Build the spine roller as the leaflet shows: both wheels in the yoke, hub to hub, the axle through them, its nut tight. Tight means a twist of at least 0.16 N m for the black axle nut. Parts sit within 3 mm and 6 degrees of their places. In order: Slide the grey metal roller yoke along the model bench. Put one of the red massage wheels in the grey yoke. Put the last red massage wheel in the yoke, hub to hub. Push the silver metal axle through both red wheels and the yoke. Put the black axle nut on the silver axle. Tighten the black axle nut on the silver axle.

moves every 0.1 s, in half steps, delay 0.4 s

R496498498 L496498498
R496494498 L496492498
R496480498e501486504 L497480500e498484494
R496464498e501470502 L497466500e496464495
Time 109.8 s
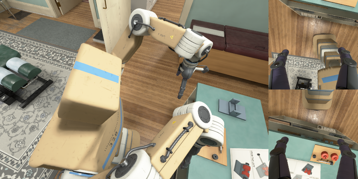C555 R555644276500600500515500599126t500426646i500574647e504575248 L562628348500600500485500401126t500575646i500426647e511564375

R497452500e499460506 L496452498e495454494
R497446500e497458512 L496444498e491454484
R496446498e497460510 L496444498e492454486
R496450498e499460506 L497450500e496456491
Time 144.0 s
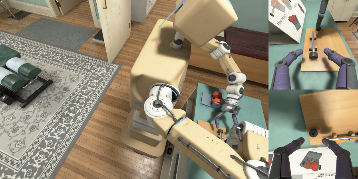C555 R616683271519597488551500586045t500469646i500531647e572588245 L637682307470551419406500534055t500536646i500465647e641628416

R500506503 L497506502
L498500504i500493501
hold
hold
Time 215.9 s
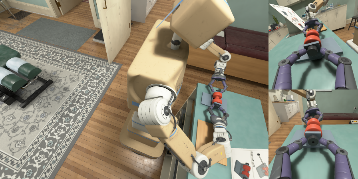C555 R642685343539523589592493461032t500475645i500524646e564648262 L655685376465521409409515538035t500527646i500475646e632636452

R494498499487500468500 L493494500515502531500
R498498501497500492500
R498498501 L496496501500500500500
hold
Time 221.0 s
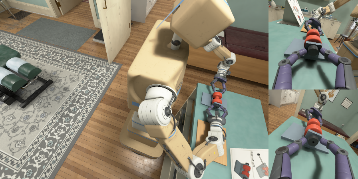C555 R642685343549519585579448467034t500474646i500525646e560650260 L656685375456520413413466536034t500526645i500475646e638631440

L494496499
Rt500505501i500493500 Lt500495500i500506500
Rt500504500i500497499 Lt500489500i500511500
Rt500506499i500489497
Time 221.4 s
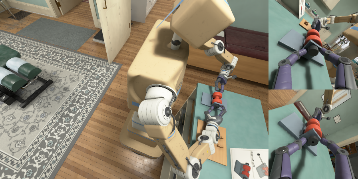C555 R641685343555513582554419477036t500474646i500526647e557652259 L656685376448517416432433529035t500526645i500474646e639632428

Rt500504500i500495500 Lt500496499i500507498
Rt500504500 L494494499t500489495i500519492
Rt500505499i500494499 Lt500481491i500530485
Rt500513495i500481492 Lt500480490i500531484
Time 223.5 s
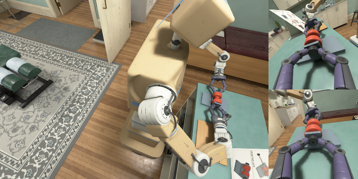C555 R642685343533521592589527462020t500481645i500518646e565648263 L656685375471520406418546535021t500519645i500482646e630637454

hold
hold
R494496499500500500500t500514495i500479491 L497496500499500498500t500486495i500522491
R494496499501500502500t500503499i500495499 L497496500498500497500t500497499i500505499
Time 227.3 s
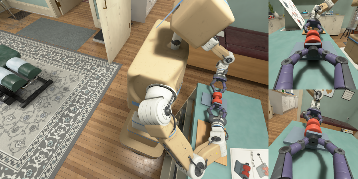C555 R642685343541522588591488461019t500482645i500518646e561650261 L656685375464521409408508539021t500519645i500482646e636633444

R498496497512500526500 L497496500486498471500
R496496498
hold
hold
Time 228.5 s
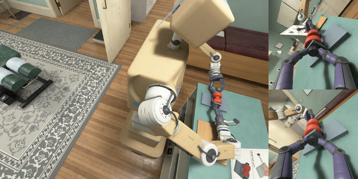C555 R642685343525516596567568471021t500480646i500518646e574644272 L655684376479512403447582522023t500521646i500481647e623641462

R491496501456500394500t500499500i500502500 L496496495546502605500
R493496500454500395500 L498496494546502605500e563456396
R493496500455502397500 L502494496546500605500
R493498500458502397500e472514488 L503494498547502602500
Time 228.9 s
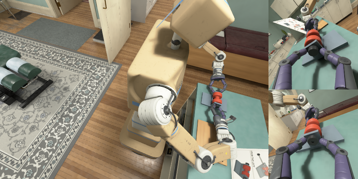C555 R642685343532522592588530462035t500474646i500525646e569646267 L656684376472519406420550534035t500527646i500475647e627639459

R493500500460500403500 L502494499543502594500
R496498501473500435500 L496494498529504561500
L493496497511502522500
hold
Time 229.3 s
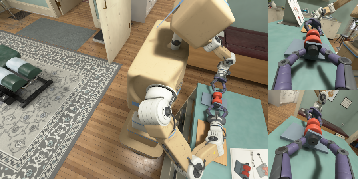C555 R642685343549520585579450466036t500474646i500526646e559650260 L656685376456520412413468537036t500526646i500474647e638631440

hold
Rt500505500i500494500 L493498500t500495500i500506500
Rt500504500i500497500 Lt500489500i500512500
Rt500506499i500490498 Lt500494501i500505500
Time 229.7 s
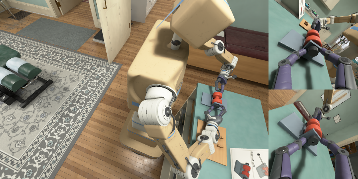C555 R642685343555513582554419476036t500474646i500526646e557652259 L656684375448517416432433529036t500526646i500474647e639632428

Rt500504500i500496500 Lt500494498i500510497
Rt500504500i500496500 Lt500488494i500521491
R497498500502500506500t500502500i500497500 L494496499495500494500t500480490i500532484
R499496498518500542500t500510496i500484494 L496494501480498458500t500480491
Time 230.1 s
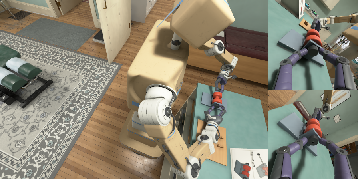C555 R642685343555513582554419476029t500477646i500523646e556652259 L656685376448517416432433529025t500520646i500479647e639632428

R499494498535500579500t500518492i500472487 L494494502464498420500t500479491i500531485
R500494500543498597500t500520491i500470485 L491494501459500402500
R502496499543498597500t500522491i500469485 L490496503459500402500e469522597
R500496497543498600500t500521491i500470485 L491496504457500400500e450538608
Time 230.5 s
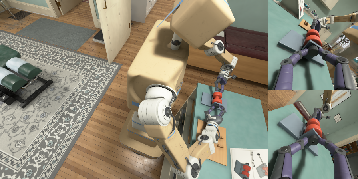C555 R642685343555514583558423475023t500480646i500520646e557652259 L656685375449517416428438531021t500519645i500481646e639632428

R499496498544500602500 L492496503458498397500
R500498497544500602500 L492496503458498397500
R500498497543500600500 L494496502456498398500
R500496497529500568500 L494498502468498432500
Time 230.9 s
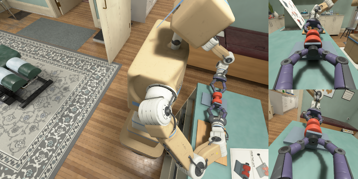C555 R642685343541522589591488461019t500481645i500518645e561650261 L656685375464521409408509539021t500519645i500481646e636633445

R499496498511500529500 L497498502485498469500
L496496501
L496496501500500500500
Rt500518492i500474488 Lt500483493i500527488
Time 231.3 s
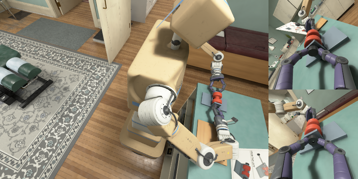C555 R642685343526517595572562469019t500482645i500518645e572645269 L655685376478514404441577525021t500519645i500481646e625640461

R496496498500500500500t500508497i500488496 Lt500493497i500512496
R496496498501500502500t500499500i500501500 L496496501499500498500t500501500i500499500
Rt500497500i500503500 Lt500503500i500497500
R496496501498500497500t500496500i500504500 L496496501502500506500t500504500i500495500
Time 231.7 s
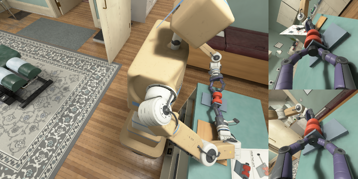C555 R642685343524517596568567471019t500481645i500518645e574644272 L655685376479513403446581522021t500519645i500481646e623641462

R496496501483500463500t500495500i500506500 L497496500515500538500
R493496500467500423500t500495500e457520454 L499496498532502575500
R492496499459500402500 L498496497543502597500t500501500i500498500
R492496499458500397500t500499501i500502501 L498494494545502603500t500502501i500498500
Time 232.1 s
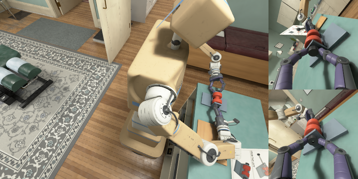C555 R642685343524517596568568471025t500479645i500520646e575643272 L655685376479512403447582522026t500522645i500479646e623641462

R493498500457500396500 L498494494544502606500e565454402
R493496500456502398500 L502494496545502603500e552456398
R493498500455502397500 L502496499547502602500t500501500
R493500500456500398500 L502496499546502598500
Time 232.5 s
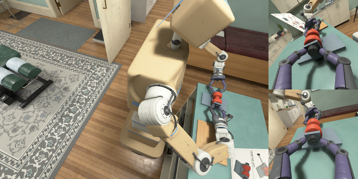C555 R642685343535523591591513461035t500474645i500525646e567647265 L655685376469520407413534536032t500524645i500475646e629638456

R494500502471500429500 L499494498532504568500
R496498501490500473500 L494494499513502528500
R497498500498500494500
hold
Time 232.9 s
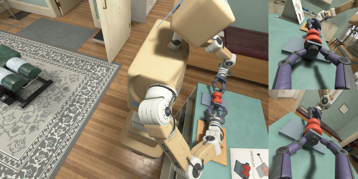C555 R642685343552518584570435470035t500474646i500526647e558651260 L656685376453519414419452534035t500526646i500474646e639630436

R497498500
hold
Rt500510500i500490500 Lt500491500i500509500
R497496502t500505498i500493498 Lt500496499i500506499
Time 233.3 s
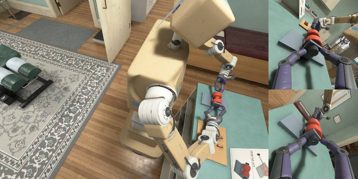C555 R642685343555513582554419477035t500474646i500526647e556653260 L656685376448516416432433529035t500526646i500474646e639632428

Rt500503500i500497500 Lt500498500i500502500
Rt500502499i500497499 L496496498t500499500i500501500
Rt500512497i500484495 Lt500490498i500514496
Rt500520492i500472488 Lt500481493i500526489
R499496498506500515500t500523490i500468484 L494494499494500485500t500477490i500532484
R499494498524500554500e518486497 L493494500477500445500i500530485
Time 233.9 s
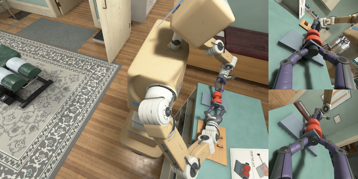C555 R642685343555513582554419477025t500479646i500520646e556653260 L656685376448516416432433529027t500522646i500479646e639632428

R499494498539500588500 L493494500463500411500t500478490i500531485
R502494499543500600500 L490496500457502400500
R502496499544500602500 L490496503456502398500e462532601
R502496499544500599500 L492496503456500398500e446540603
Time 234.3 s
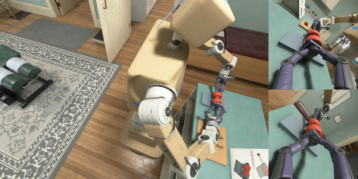C555 R642685344555514583557422475020t500482645i500518646e556653260 L656685375449517416429437530021t500519645i500482646e639632429

R502498499545500603500 L492496503456498394500
R502498499546498605500 L494498502454498395500
R500498497538498591500 L494498502459500409500
R499498498521500554500 L496496501476500446500
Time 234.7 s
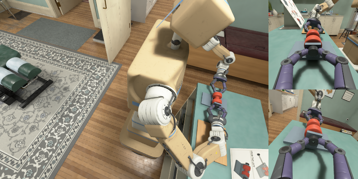C555 R642685343542522588591485461019t500482645i500518646e562649261 L656685375462522410408505540021t500519645i500481646e635633447

R497496500507500517500
hold
L496496501499500498500
R497496500
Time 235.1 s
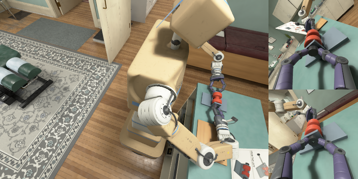C555 R642685343525517595573561469019t500482645i500518646e573644271 L655685376477515404440576526021t500519645i500482646e625640461

hold
hold
hold
hold
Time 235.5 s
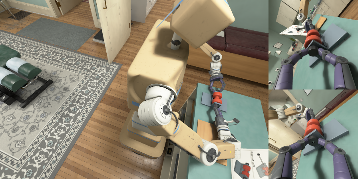C555 R642685343524516596568567471019t500482645i500518646e575643273 L655685376478513403446581523021t500519645i500482646e624640462

hold
hold
hold
hold
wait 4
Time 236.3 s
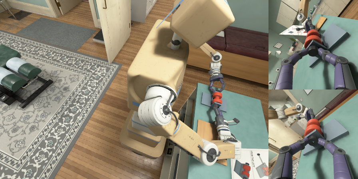C555 R642685343524516596568567471019t500482645i500518646e575643273 L655685376478513403446581523021t500519645i500481646e624640462

R496496501501500502500t500511496i500483494 Lt500489496i500517494
Rt500499500i500499500 L497496500499500498500t500499500i500501500
Rt500498500i500502500 Lt500502500i500498500
R496496501496500491500t500496500i500504500 L497496500503500508500t500504500i500496500
R494496502480500455500t500494500i500506500 L497496500520500545500i500496500
R493496500464502420500t500494500i500506500e452526451 L498494497537500582500
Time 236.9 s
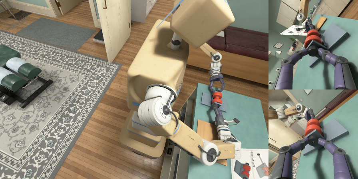C555 R642685343524516596568568472020t500482645i500518646e575643273 L655685376478513403446581523021t500519645i500481646e624640462

R492496499456502398500t500496500i500507501 L496494495545502600500t500501500i500498500
R493496500457500396500i500504500 L496496495546502605500t500502500i500498500
R494498499457500400500i500501500 L499496496544502602500i500498500
R493498500456502398500i500499500 L502494496545502600500
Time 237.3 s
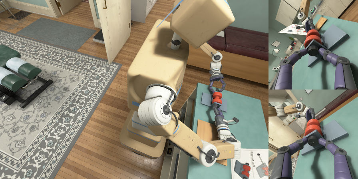C555 R642685344526519595576556468028t500477646i500522646e572645270 L656685376477515404437573526029t500523645i500478646e625640461

R493498500456502398500e471514487 L505494496547502599500
R493500500457500400500 L500494497546502598500t500501500
R493500500472500434500 L497494500530502565500
R496498501 L493496500512502526500
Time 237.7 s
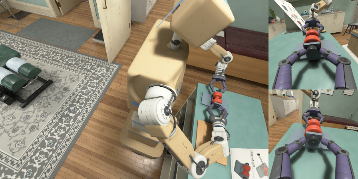C555 R642685344542522588590479462037t500473646i500527646e562650261 L655685376461521410408499539033t500525646i500476646e636633445

hold
R498496501502500499500
R497498500
R499498498500500500500
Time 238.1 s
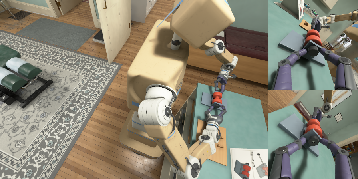C555 R641685344555514583556421476036t500473646i500526646e556652260 L656685375448517416430435530035t500526646i500475646e639632428

hold
Rt500510500i500490500 Lt500490500i500510500
Rt500511500i500489500 L497494500t500489500i500511500
R498496497t500504500i500497500 Lt500497500i500502500
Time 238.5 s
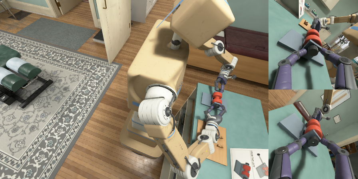C555 R642685344555513582554419476036t500473646i500526646e556653260 L656685376447516417432433530035t500526646i500475646e639633427

Rt500508497i500486495 Lt500493497i500513495
Rt500518492i500472487 Lt500483492i500527487
Rt500526487i500463480 Lt500476488i500537480
R496498498502500506500i500465481 L496494501498498494500
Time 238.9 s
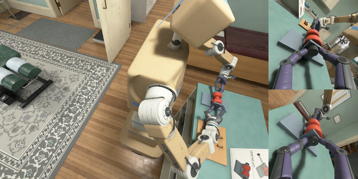C555 R642685344555513582554419476024t500480646i500521647e556653260 L656685376447516417432433530024t500520646i500479647e639633427

R496498498507500520500t500527487i500465481 L496494501493498480500t500475488i500536480
R498496497512500531500t500526488 L494494502488500469500t500476489
R498496497515500534500 L495494504484500464500
R499496498515500534500 L497494502484500464500
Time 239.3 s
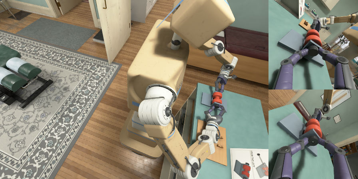C555 R642685344555513582554419476020t500481645i500518646e556652260 L656685375447516417432433530021t500519645i500481646e639633427

R499496498516500536500 L496494501484500464500
R498496497516500536500 L494494502486500463500
R498496497515500534500 L496494501486500463500
R498496497512500531500 L496496501487500468500
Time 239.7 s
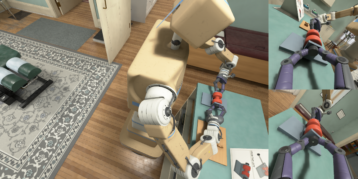C555 R642685343552517583568433471020t500481645i500518646e557652260 L656685375451519415421449534021t500519645i500481646e640630431

R498496497510500525500 L494494502488500474500
R498498497508500519500 L494494502490500480500
R498498497507500517500 L496494501492500481500e494506522
R498496497507500517500 L496496501493500483500
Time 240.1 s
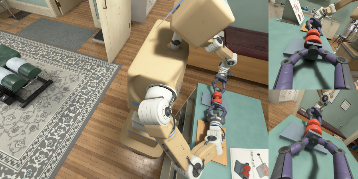C555 R642685344548520585582456465020t500482645i500518646e559651260 L656685375457522413411475538021t500519645i500481646e639630437

R496496498507500517500 L496496501493500483500e492506526
R498498497507500517500 L496496501493500483500
R498498497507500517500 L497494502492500481500
R498496497507500517500 L496494501492500481500
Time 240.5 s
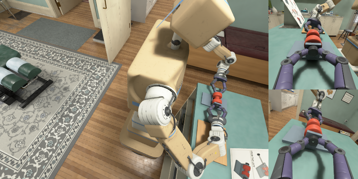C555 R642685343544522587588472462020t500481645i500518646e561650261 L656684375460522411408493539021t500519645i500481646e637632442

R496496498507500517500 L496496501493498480500
R496498498507500517500 L496496501493498483500
R498498497507500517500 L496494501493500483500
R498496497507500517500 L497494502492500481500
